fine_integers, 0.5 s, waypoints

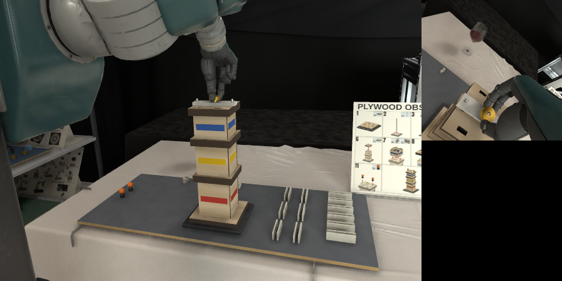R 475 -128 358, -1 1 -100, 100 7 -1, 19, tips 16 29 124, 24 63 126, 6 63 125, -10 43 56, -22 42 51. Base. Camera -336 -407 498, 90 33 -29, 33 -94 -5
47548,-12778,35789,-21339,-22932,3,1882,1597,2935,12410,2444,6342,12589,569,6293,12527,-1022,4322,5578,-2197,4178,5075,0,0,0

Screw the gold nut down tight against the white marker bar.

47557,-12685,35828,-24064,-20203,-34,380,1770,4267,12014,2176,5280,12246,662,5685,12279,-1074,4306,5533,-2155,4171,5072,-5,-1,-1
